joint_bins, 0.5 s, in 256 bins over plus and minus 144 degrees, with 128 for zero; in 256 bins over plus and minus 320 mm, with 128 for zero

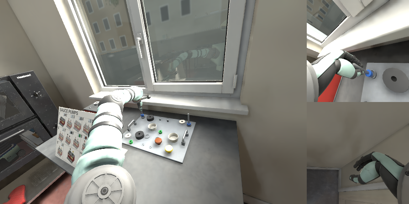R joints 118 35 -71 39 103 -96 68, 724 -138 316, 0 1 -100, 99 -17 0, 22, tips 13 22 105, 20 56 105, 5 57 106. L joints 81 95 -110 41 120 -50 57, 414 825 84, 1 0 -100, -26 -97 0, 1, tips 13 -34 104, 20 -49 105, 5 -45 104. Torso joints 182. Base. Head 59 20. Camera 154 82 510, 40 80 -44, 84 -52 -18

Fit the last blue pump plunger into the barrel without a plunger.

120 127 128 134 122 138 124 69 128 128 128 128 128 128 128 128 128 142 138 130 153 108 116 149 0 128 128 128 128 129 127 128 128 128 128 128 128 128 128 128
